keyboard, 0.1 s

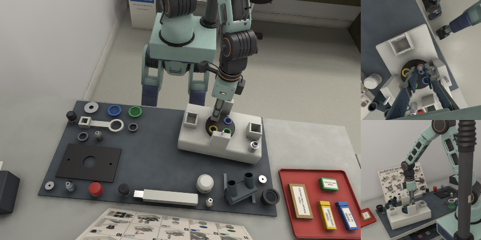R 159 636 466, 0 100 0, 32 0 95, 23. Base. Camera 767, 4 83 56, 100 -5 0

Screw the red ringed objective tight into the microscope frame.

> x5
